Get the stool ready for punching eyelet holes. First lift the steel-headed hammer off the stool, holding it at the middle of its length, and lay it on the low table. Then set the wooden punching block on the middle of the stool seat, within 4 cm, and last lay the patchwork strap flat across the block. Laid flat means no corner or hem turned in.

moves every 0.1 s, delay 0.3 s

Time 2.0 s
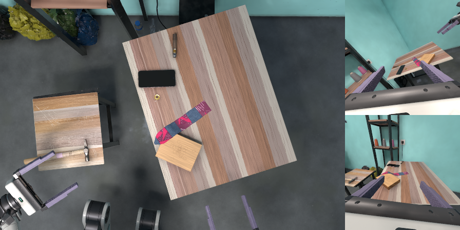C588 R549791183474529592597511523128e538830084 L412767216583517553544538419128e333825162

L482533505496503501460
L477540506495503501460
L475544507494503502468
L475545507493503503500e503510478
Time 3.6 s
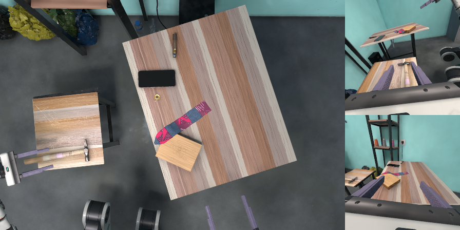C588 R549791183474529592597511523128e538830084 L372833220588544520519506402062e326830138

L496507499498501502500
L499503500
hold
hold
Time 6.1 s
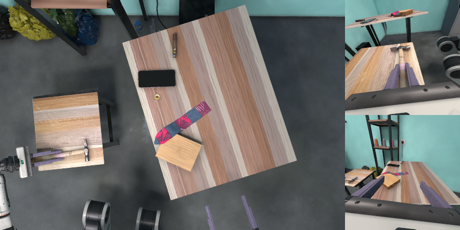C588 R549791183474529592597511523128e538830084 L377856221586549514516500401023e328832137

hold
L500497500
L500492500
L502483500e499499502
L505477500e500499503
L510478500500499499500
L513481500
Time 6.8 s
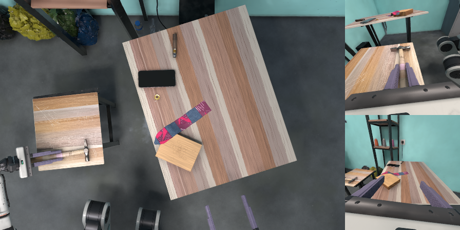C588 R549791183474529592597511523128e538831084 L377854221585550514516500401023e327831137

L512486500500499498500
L509491500
L505496500500500498500
L501498500501500498500
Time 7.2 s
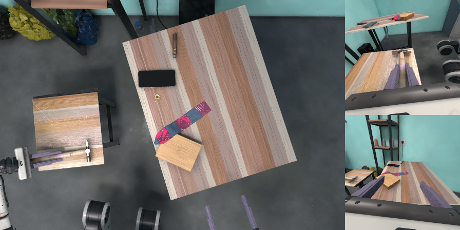C588 R549791183474529592597511523128e538830084 L381845220585551515517500402023e327831138

hold
hold
L506495501500499499500
L513490503
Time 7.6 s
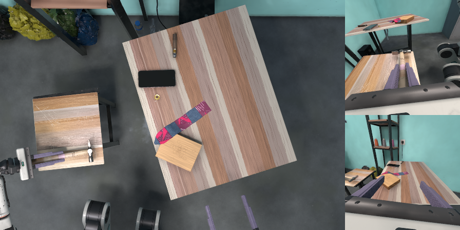C588 R549791183474529592597511523128e538830084 L383844220586549516518500402023e328831138

L522485508500498499500
L530482515500497498500
L535480522500496498500
L537479527501496498500e517503528
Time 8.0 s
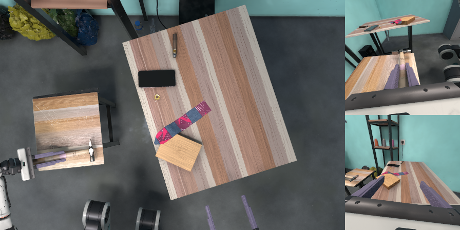C588 R549791183474529592597511523128e538830084 L387841221585549517519500402023e329832140

L538479529501496498500e521502531
L538480531501495498500e521499532
L537480533501495498500e522497533
L537481533500496498500e525495533
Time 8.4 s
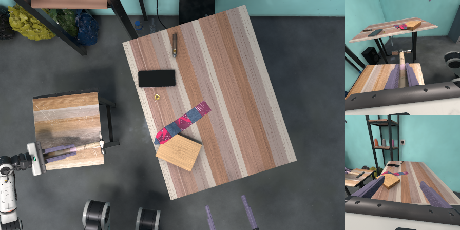C588 R549791183474529592597511523128e538830084 L403832231585549522525500403023e336832152

L537481533500496498500e526493532
L537481533501495498500e527492530
L538482532501495498500e529491528
L539482530501495498500e530489527
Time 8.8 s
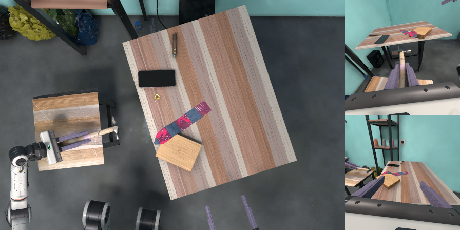C588 R549791183474529592597511523128e538830084 L420824245584548527531499405023e346829167

L540481529501495498500e531487526
L541481528501495498500e532485525
L542481526501496499500e533482523
L542481525501495499500e534481521
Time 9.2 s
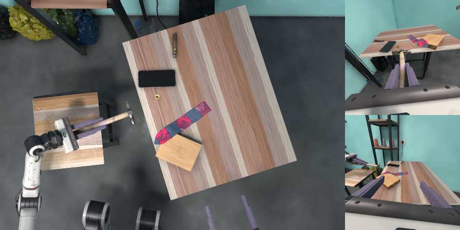C588 R549791183474529592597511523128e538830084 L437817259582547533538499407023e359824179

L543481523500495499500e534480518
L545482520500495499500e535478516
L546482518501495499500e535477514
L547484516501496499500e536476511
